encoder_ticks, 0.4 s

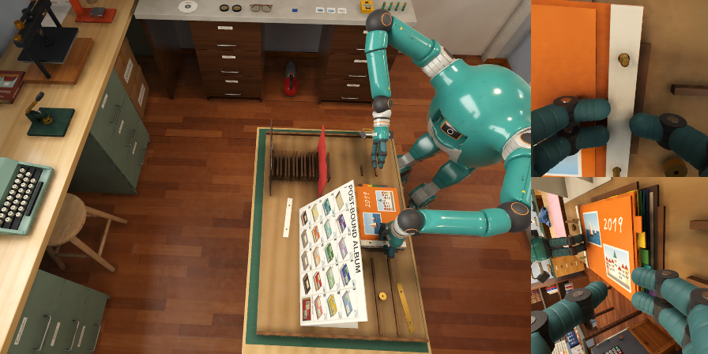R joints 152 65 -133 131 -19 -18 -48, 495 6 905, 42 75 -51, -28 -43 -86, 19, tips 0 -19 145, 12 18 146, -12 18 147. L joints 119 63 -88 69 -78 84 93, 640 268 841, 1 0 -100, 48 88 0, 14, tips 0 16 130, 12 -15 130, -12 -15 130. Torso joints 347. Base. Camera 1189 388 2002, -21 -43 -88, -89 45 0
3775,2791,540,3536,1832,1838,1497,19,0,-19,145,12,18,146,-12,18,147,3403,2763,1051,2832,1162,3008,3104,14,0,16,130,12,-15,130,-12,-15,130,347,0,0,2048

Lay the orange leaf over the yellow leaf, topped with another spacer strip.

3775,2791,540,3536,1832,1838,1497,19,0,-18,145,12,18,147,-12,17,147,3401,2763,1051,2833,1161,3006,3104,20,0,19,130,12,-18,131,-12,-18,130,347,0,0,2048
